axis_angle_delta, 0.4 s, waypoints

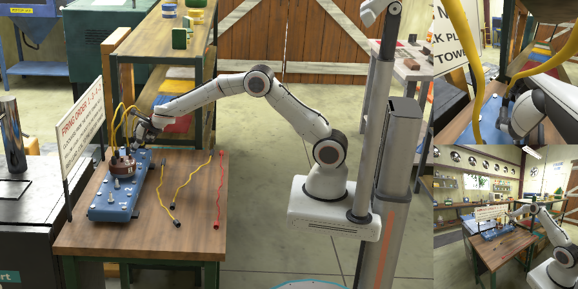R 890 -140 93, 48 10 -87, 32 -94 7, 6, tips 28 46 153, 27 82 156, 9 64 89, -15 61 79, -31 59 72. Base. Camera 121 1640 1007, 20 -88 -43, -97 -23 2

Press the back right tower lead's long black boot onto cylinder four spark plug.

position: 0.0 0.0 0.6; gripper: 1.7; thumb: -0.2 -0.7 0.0; index: -0.2 1.1 0.0; middle: 0.0 -0.1 0.8; ring: 0.0 -0.2 0.5; little: 0.1 -0.2 0.5
base: 0.1 0.0 0.0
